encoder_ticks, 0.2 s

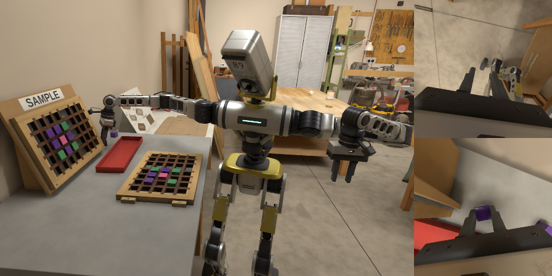R joints 93 124 -91 67 92 -77 -16, 78 -770 43, 19 -17 -97, -67 -74 0, 31. L joints 131 93 -106 139 -72 108 60, 250 329 131, 0 0 -100, 21 -98 0, 35. Torso joints 355. Base. Camera 1110 129 536, -89 -28 -35, -31 95 3
3104,3458,1016,2806,3092,1177,1870,31,3543,3111,837,3625,1226,3276,2735,35,355,0,0,2048

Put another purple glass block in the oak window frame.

3066,3467,1094,2842,3092,1127,1888,21,3543,3112,837,3624,1226,3276,2734,35,355,0,0,2048
